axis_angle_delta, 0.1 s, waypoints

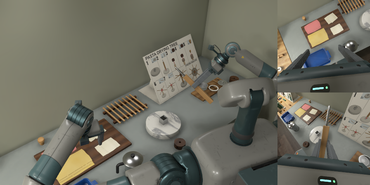R 641 -192 221, 12 66 -74, 79 -51 -33, 23. L 390 453 261, 37 0 -93, 2 -100 0, 128. Base. Camera -448 525 1156, 74 -27 -61, -35 -94 -1

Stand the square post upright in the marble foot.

right position: -0.1 1.4 1.8; rotation: 0.74 -0.36 0.57 8.1; gripper: 0.0
left position: 0.0 0.1 0.0; rotation: -0.95 -0.02 0.32 0.4
base: 0.0 0.1 0.0
